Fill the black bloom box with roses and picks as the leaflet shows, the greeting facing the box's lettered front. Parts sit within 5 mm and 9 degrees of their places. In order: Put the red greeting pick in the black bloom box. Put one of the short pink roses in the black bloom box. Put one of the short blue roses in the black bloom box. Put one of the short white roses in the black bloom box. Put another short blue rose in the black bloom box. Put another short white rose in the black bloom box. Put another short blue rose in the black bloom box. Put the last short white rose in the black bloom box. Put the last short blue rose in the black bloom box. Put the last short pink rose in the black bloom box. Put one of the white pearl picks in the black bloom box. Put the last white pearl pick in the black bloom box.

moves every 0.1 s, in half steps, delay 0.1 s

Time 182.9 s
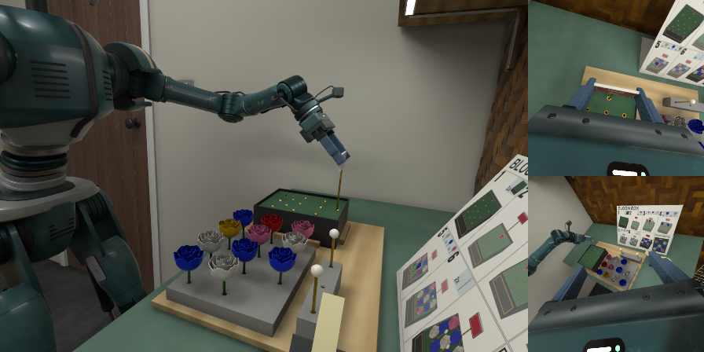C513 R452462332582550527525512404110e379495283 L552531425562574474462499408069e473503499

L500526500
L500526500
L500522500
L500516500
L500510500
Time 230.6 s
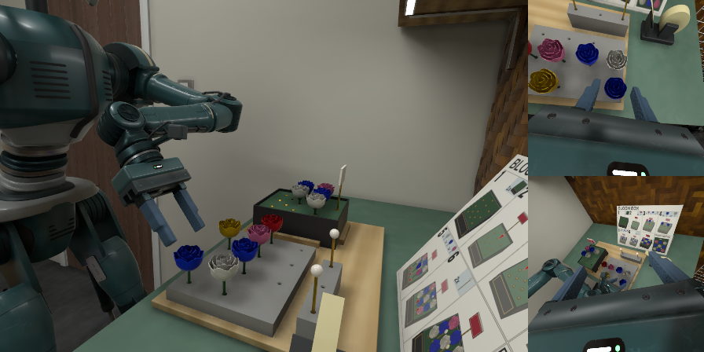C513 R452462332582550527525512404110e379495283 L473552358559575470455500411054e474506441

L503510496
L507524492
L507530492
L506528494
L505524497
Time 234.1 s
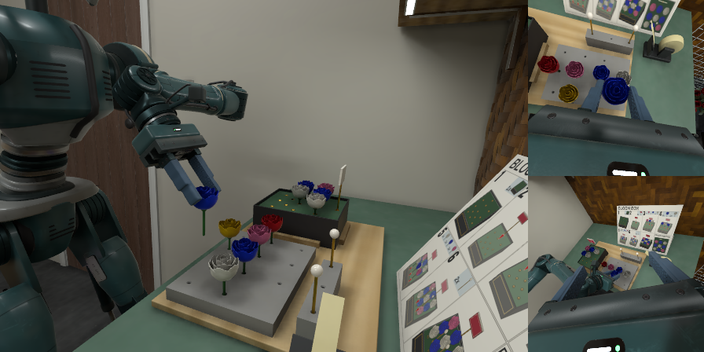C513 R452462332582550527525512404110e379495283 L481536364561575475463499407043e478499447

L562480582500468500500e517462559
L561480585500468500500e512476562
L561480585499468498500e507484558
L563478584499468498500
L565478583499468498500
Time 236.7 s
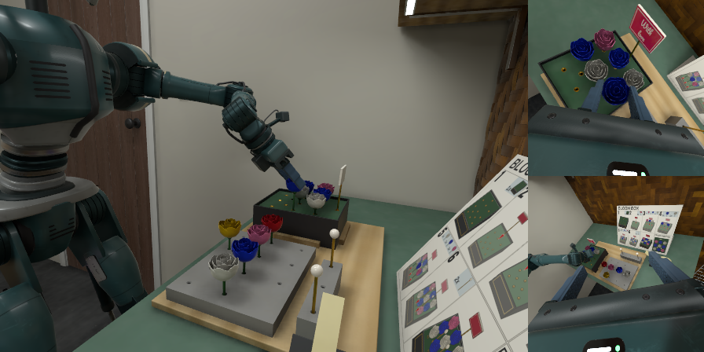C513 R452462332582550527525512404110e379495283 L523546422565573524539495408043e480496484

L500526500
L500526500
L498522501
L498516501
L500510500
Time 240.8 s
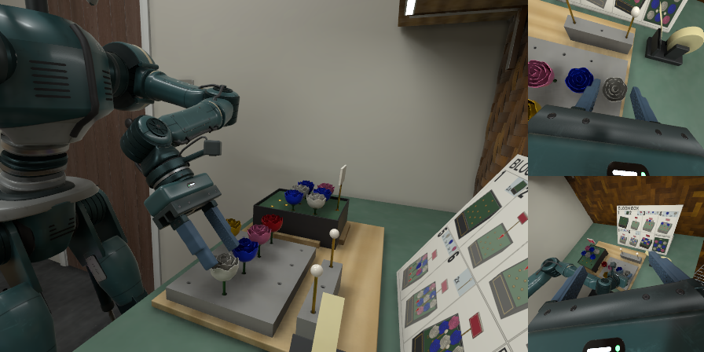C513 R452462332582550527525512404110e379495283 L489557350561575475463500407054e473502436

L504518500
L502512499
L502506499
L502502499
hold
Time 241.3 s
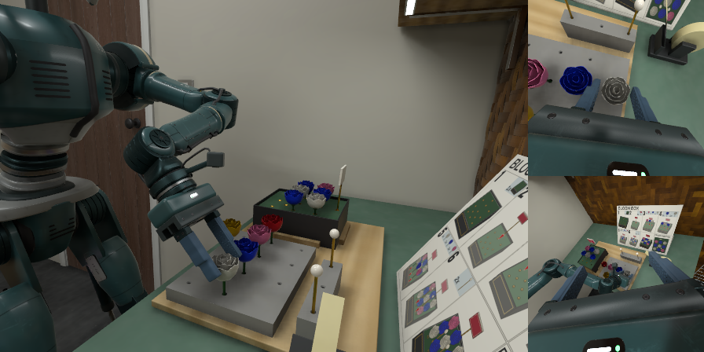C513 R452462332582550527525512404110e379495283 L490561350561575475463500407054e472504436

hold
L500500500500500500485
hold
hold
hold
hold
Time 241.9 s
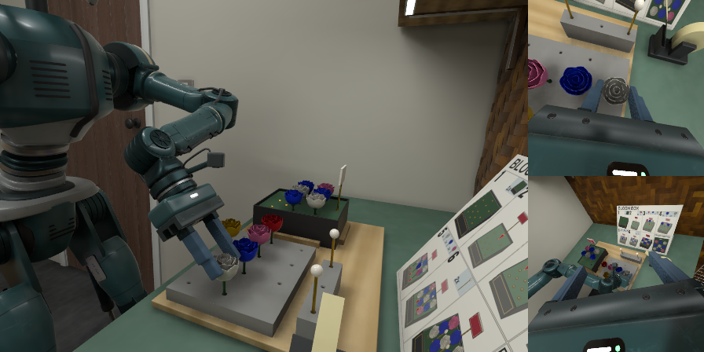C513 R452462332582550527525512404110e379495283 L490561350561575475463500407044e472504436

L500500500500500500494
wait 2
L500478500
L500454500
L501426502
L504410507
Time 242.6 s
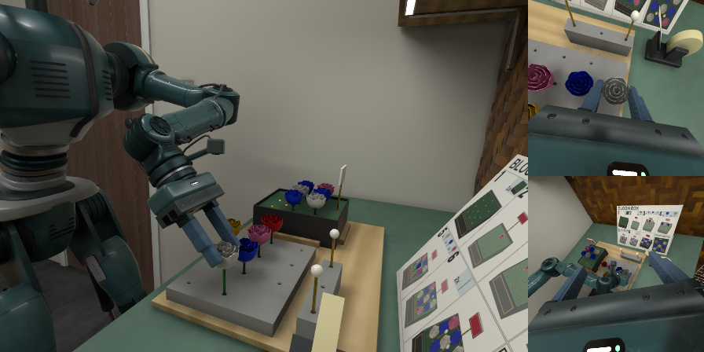C513 R452462332582550527525512404110e379495283 L490554350561575475463499407043e473502436

L510418526501496502500
L517436550501492502500
L525460573500486500500
L528478587500478500500
L530484595501476502500e518488568
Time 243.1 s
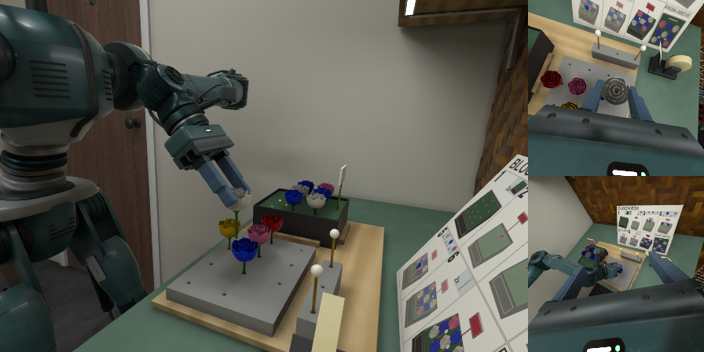C513 R452462332582550527525512404110e379495283 L494536363563575480470499404043e478492445

L530486598501478502500e515484572
L531486600500478500500
L533486601501478502500
L533484601501478502500
R500500500 L531484600501478502500
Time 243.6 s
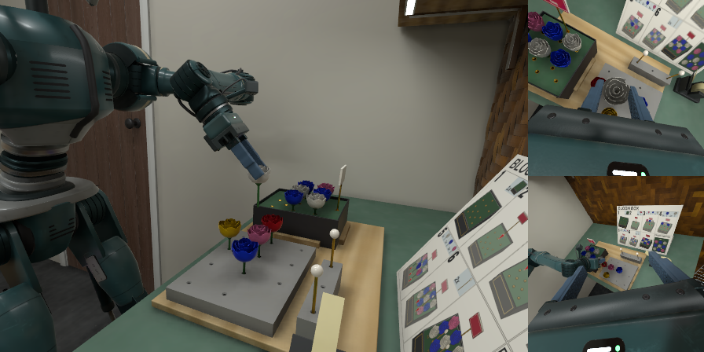C513 R452462332582550527525512404110e379495283 L503532391565576493491499400043e482489466

L531484600500478500500
L532484599500478500500
L532484599501478502500
L530484598501478502500e480486571
L530484598500480500500e477482573
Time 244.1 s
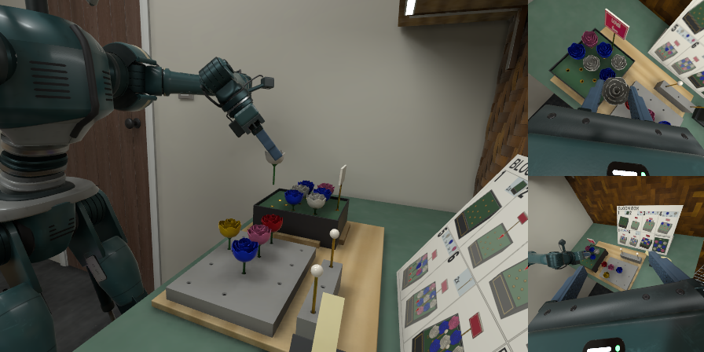C513 R452462332582550527525512404110e379495283 L511527419564577506512498401043e479488489

L530486598500480500500
L530486595501478502500
L529488589501476502500
L527506581501480502500
L522528568500484500500
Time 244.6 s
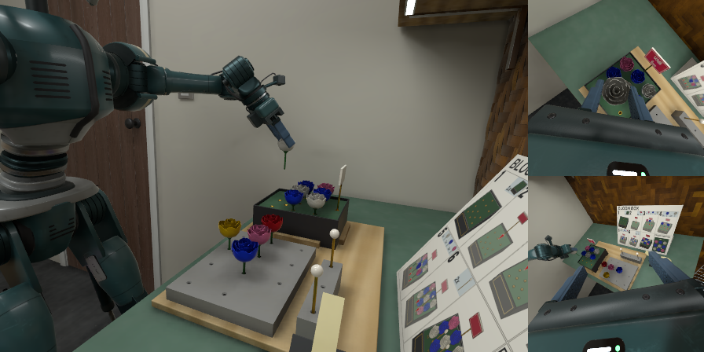C513 R452462332582550527525512404110e379495283 L519524445561577519532498405043e471485507

L513560543500490500500
L505584520500496500500
L501576506502498499500
L498552501e501514497
L497526499e503500496
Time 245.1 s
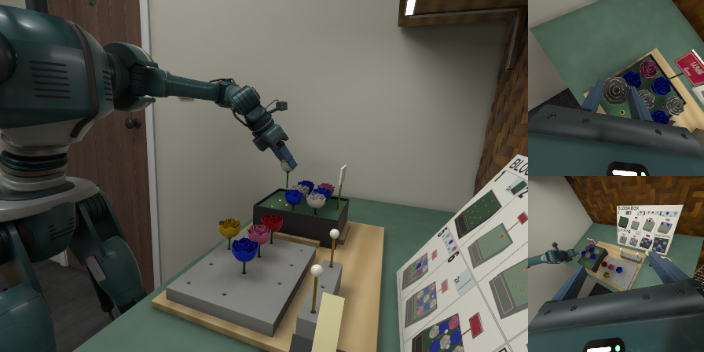C513 R452462332582550527525512404110e379495283 L521541454559577524538499408043e467492513

hold
hold
hold
L503502501
L504506500
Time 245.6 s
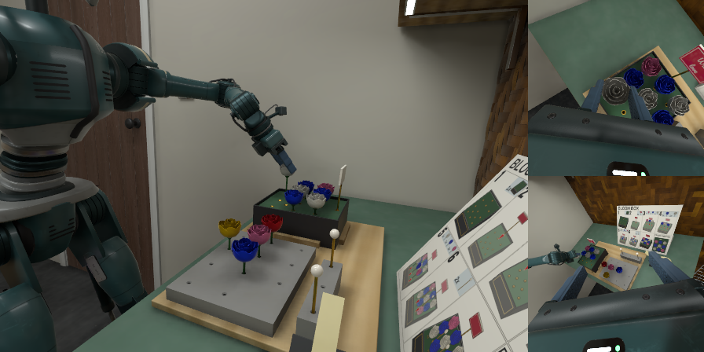C513 R452462332582550527525512404110e380495283 L521543454559577524538499408043e468492512

L502512499
L500516500
L500520500
L500524500
L500526500
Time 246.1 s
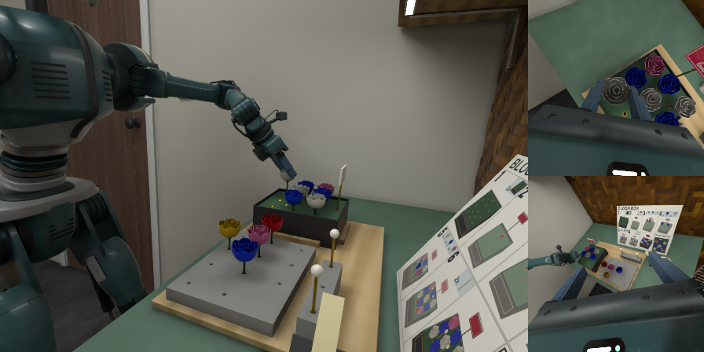C513 R452462332582550527525512404110e380495283 L522547454559577524538499408043e468493512

L500526500498500501500
L499522498
L499516498
L499510498
L500506500
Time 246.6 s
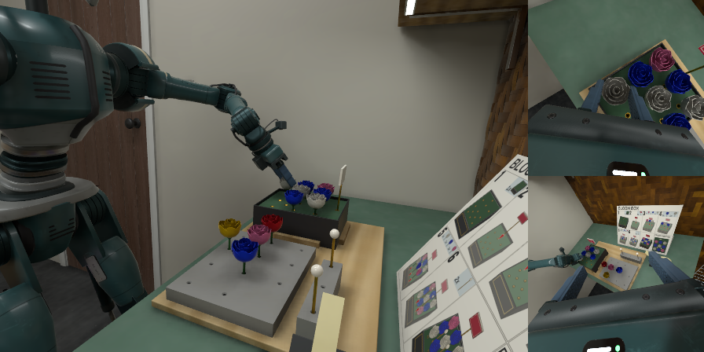C513 R452462332582550527525512404110e380495283 L522553454559577524538499408043e468496511

hold
hold
hold
L499500498500500500510
L499500498500500500507
hold
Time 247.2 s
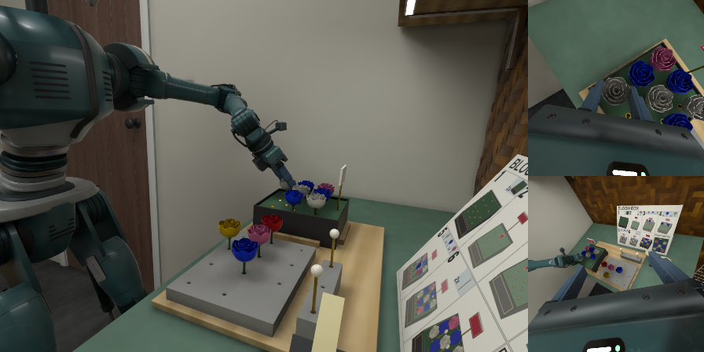C513 R452462332582550527525512404110e380495283 L522553454559577524538499408045e468496511

hold
L497490499
L491472496
L483464482500502500500
L479468462500508500500
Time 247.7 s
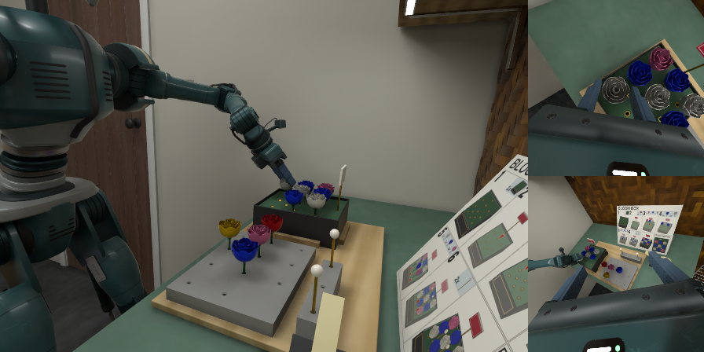C513 R452462332582550527525512404110e380495283 L521550453559577523538499408050e468495511

L476480438500514500500
L476494420502520499500
L473504407502526499504e529506445
L471510404500526500500e528504436
L471510404499526498500
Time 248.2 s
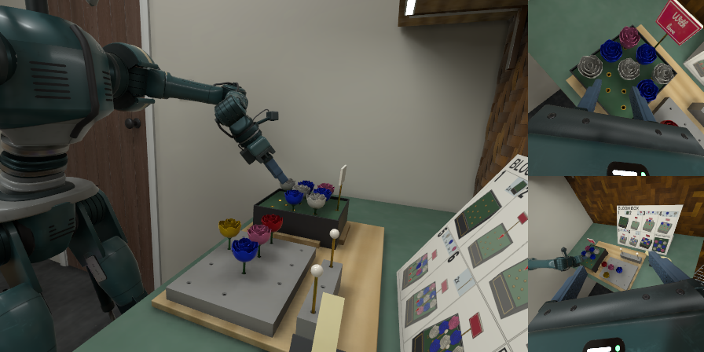C513 R452462332582550527525512404110e379495283 L514546435563577514523499403052e474495501

L471508404499526498500
L471508404500526500500
L473508403500526500500
L471508404500526500500e513504429
L470508402499526498500e509502426
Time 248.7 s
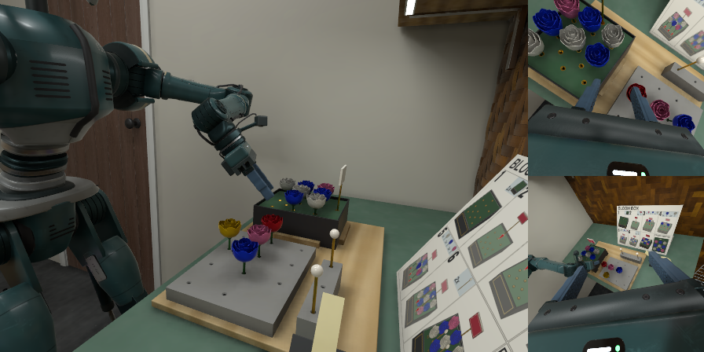C513 R452462332582550527525512404110e379495283 L507549407565576499499499400054e479499482

L470506402499526498500e505506431
L471506404500526500500e500506431
L472508405500524500500e497508433
L472508405499524498500e493506430
L475506418499522498500e492504440
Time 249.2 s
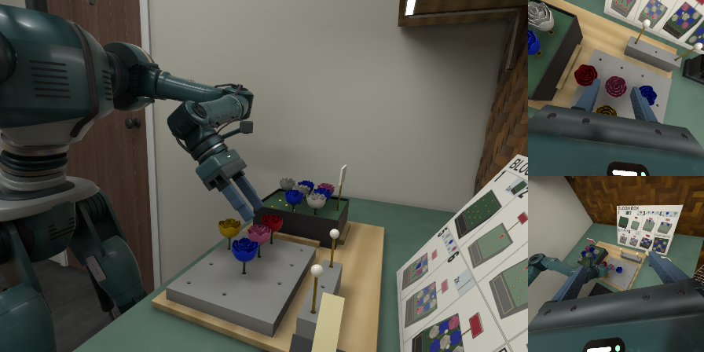C513 R452462332582550527525512404110e379495283 L499551380563576484475500403054e480500462

L484502443500516500500e494500460
L490502466498510501500
hold
L499500498
hold
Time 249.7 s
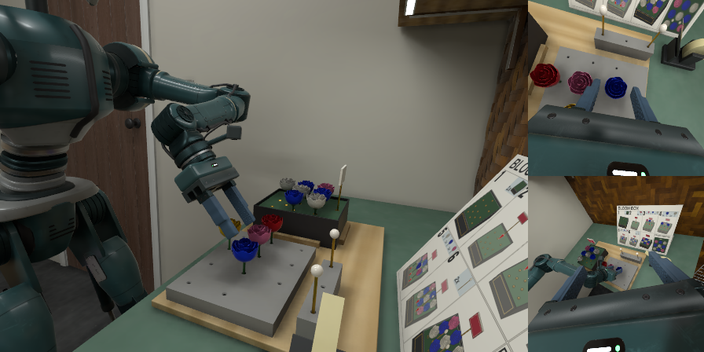C513 R452462332582550527525512404110e379495283 L495552366561576475463500407054e479500452

hold
L504514495
L509526491
L509530491
L509528495
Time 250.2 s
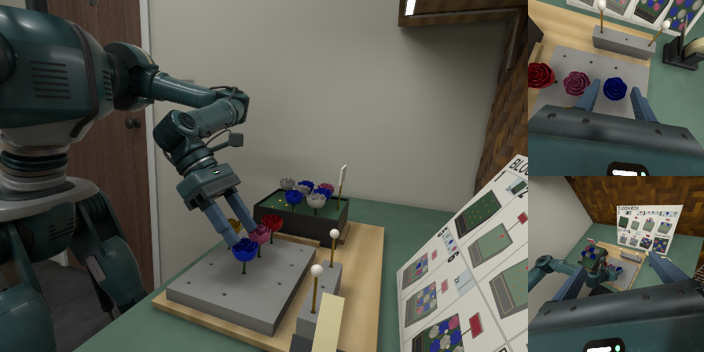C513 R452462332582550527525512404110e379495283 L496555365561576475463500407054e478502451

L505524497
L505516497
L503510498
L502508499
hold
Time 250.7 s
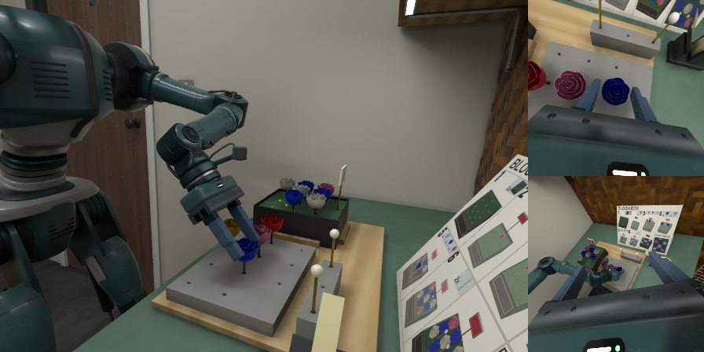C513 R452462332582550527525512404110e379495283 L497560364561576475463500407054e478505450

hold
L500500500500500500485
hold
hold
hold
hold
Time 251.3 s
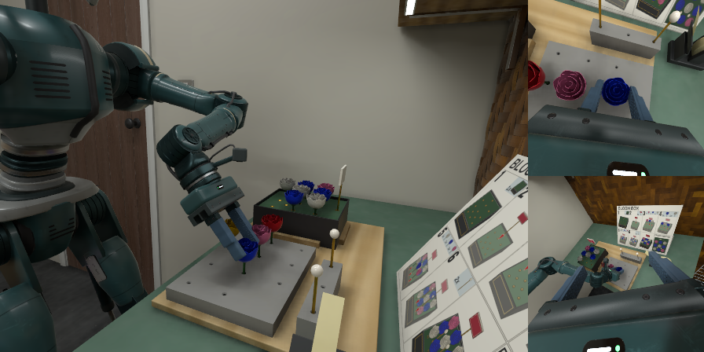C513 R452462332582550527525512404110e379495283 L497561364561576475463500407044e477505450

hold
L500478500500500500494
L500454500
L501428502
L503412505
L508416523500496500500e513450523
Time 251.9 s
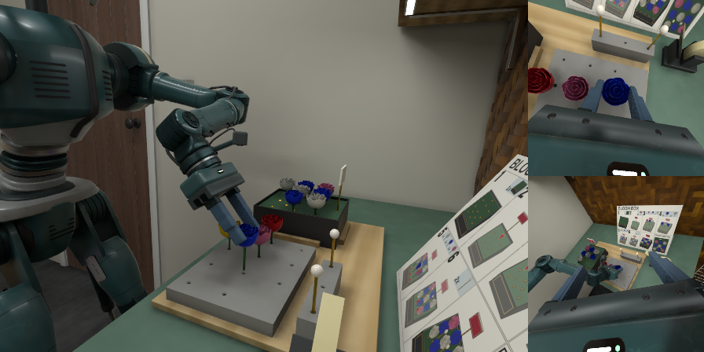C513 R452462332582550527525512404110e379495283 L497551364561576475463499407043e479501451

L512432546500490500500
L518454565499482498500
L521474578499474498500
L524480588500470500500
L526480595500470500500
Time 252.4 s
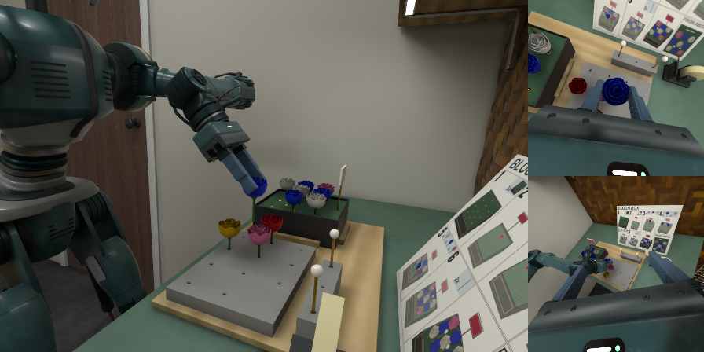C513 R452462332582550527525512404110e379495283 L501535378564575482475498403043e481492462

L527480597500472500500
L525478598499472498500
L525478598499470498500e493486570
L527478597498470501500e490482568
L527478597498472501500
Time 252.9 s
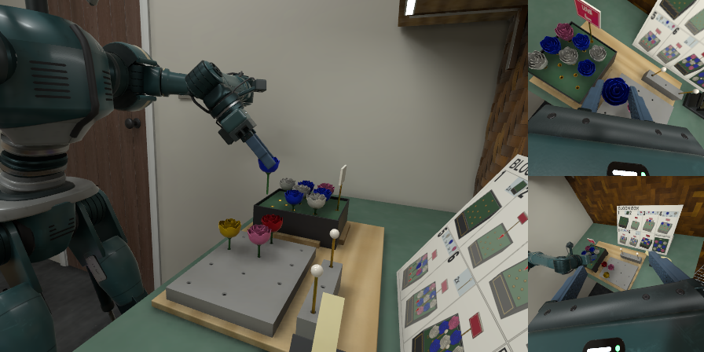C513 R452462332582550527525512404110e379495283 L508529405567574499502497400043e481489480

L525480598500472500500
L523482590499470498500
L522486580499470498500
L519504572500476500500
L515528563500482500500
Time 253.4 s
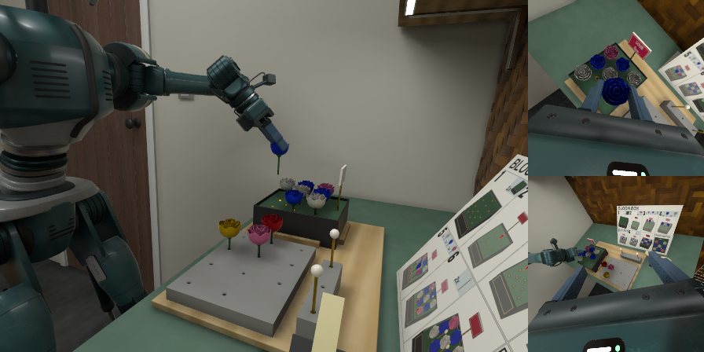C513 R452462332582550527525512404110e379495283 L514524431565574516530495405043e476487497

L509560541500490500500
L504582519500496500500
L501574506500498500500e497524502
L500550500
L499526498
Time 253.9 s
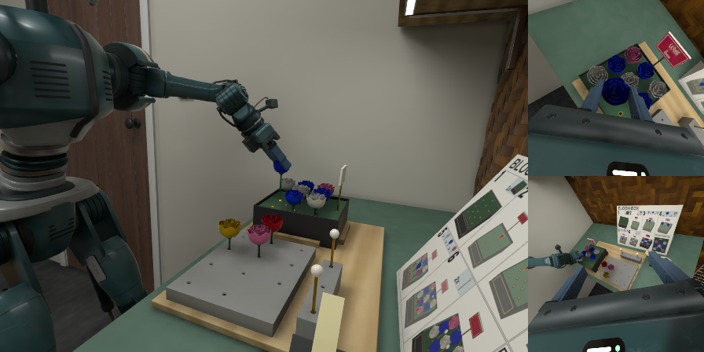C513 R452462332582550527525512404110e379495283 L516539441563574522538495408043e473493503

hold
hold
hold
L500504500
L500510500
L500514500
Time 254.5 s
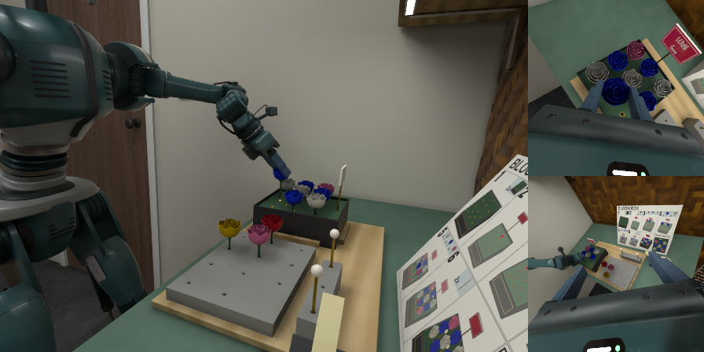C513 R452462332582550527525512404110e379495283 L516543441563574522538495408043e473495503

L500516500
L500520500
L500522500499500498500
L500526500
L498526501
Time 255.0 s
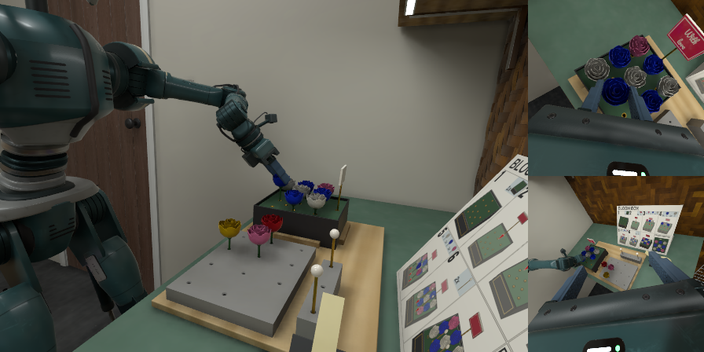C513 R452462332582550527525512404110e379495283 L517548441564574522538494408043e473497503

L500522500
L500516500
L500510500
L500506500
hold
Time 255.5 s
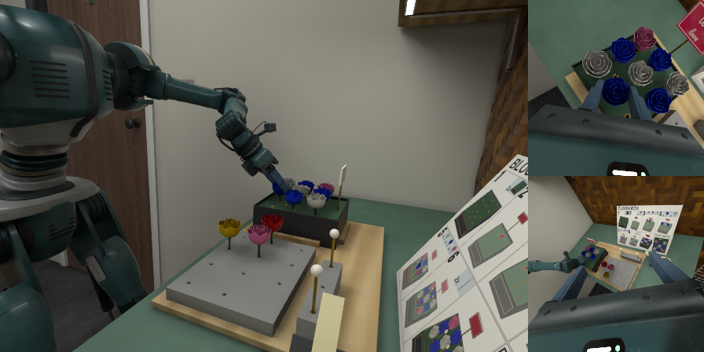C513 R452462332582550527525512404110e379495283 L517553441564574522538494408043e472500502

hold
L500502500501500502510
L500502500501500502507
hold
hold
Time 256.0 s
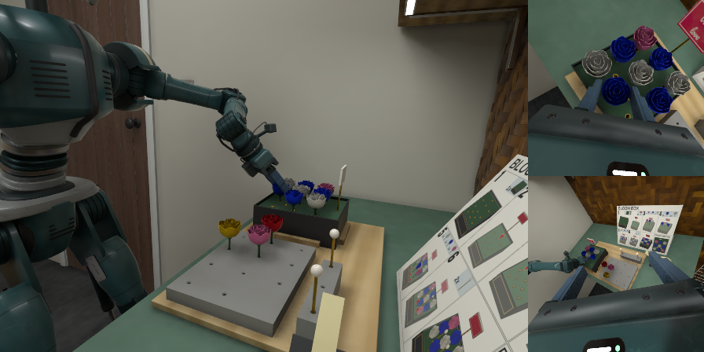C513 R452462332582550527525512404110e379495283 L517554441563574522538495408050e473500502

L497490499
L491472496
L482458480
L475452455e521482463
L476462445500508500500
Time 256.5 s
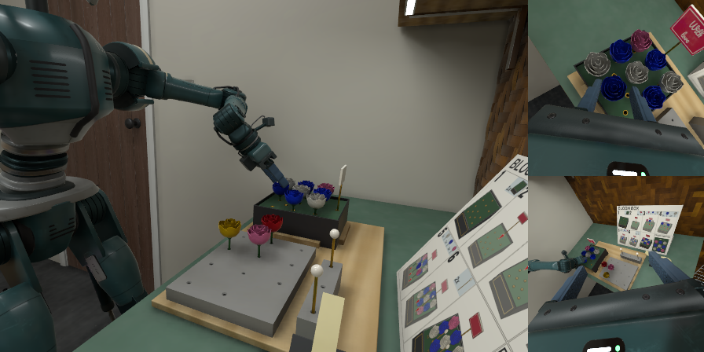C513 R452462332582550527525512404110e379495283 L514548439563574522538495408050e473498501

L483486450501522502500
L486504446503530501504
L483514425503532501500
L480518408501534502500
L480518403501534502500e515506441
